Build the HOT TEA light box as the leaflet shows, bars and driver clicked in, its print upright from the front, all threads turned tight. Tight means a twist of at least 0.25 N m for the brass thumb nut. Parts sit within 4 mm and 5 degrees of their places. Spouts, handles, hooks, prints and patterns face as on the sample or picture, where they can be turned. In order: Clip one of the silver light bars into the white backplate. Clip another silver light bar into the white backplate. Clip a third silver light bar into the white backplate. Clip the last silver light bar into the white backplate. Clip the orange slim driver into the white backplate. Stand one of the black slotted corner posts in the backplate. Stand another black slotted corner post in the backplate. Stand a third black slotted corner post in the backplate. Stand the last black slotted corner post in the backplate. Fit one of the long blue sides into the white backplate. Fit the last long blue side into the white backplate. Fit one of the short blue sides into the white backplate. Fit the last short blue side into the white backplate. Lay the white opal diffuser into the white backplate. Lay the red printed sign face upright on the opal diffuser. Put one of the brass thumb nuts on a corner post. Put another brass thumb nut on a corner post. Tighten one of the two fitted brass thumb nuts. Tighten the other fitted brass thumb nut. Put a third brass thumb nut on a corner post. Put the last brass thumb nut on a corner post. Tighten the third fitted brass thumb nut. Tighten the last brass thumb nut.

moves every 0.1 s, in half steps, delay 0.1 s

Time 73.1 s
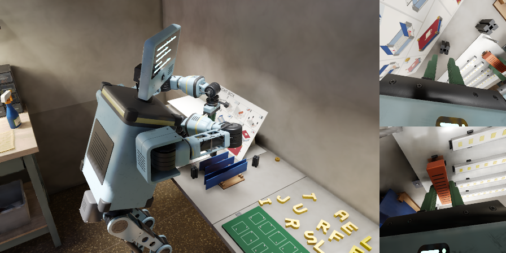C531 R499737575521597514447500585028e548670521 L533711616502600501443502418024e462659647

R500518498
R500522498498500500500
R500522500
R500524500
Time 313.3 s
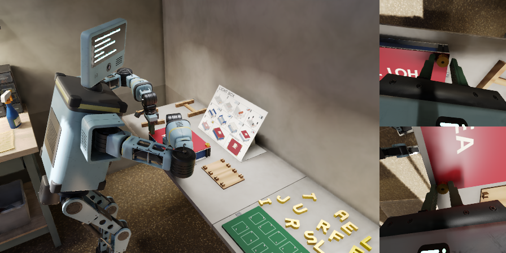C531 R482725553500600500583500556025e495674477 L445724614500600500447500585035e399663675

L500500500500386500500
L500500500500388500500e500498500
L500500500500388500500
L500498500500388500500
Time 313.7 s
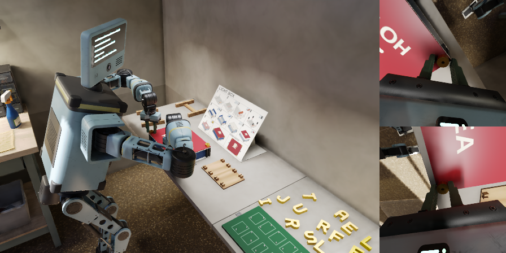C531 R482725553500600500583500556025e495674477 L445725614500600499402500518035e399664675

L500500500500388500500
L500500500500386500500
L500500500502388500500e502498498
L500500500502398500481
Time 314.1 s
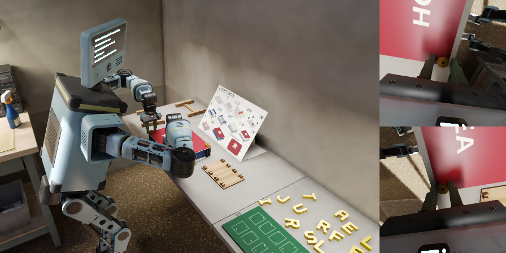C531 R482725553500600500583500556025e495674477 L445724614500600499420500439035e399665675

hold
L500500500500502500500
L500500500500554500500
L500500500500588500500
